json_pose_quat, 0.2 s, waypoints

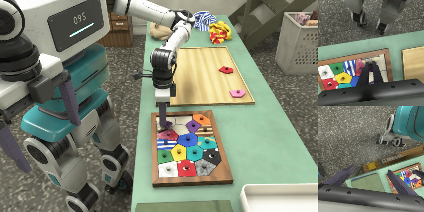R 300 -300 310, 0 0 -100, 0 100 0, 128. L 352 102 53, 0 0 -100, -46 89 0, 13. Base. Camera 662 -503 687, -36 68 -64, 89 46 -2
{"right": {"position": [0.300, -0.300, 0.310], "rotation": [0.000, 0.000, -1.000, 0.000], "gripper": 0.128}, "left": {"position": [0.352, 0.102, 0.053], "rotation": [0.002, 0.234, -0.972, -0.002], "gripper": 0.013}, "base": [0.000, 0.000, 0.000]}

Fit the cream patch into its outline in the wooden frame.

{"left": {"position": [0.353, 0.101, 0.046], "rotation": [0.002, 0.230, -0.973, -0.002], "gripper": 0.000}}
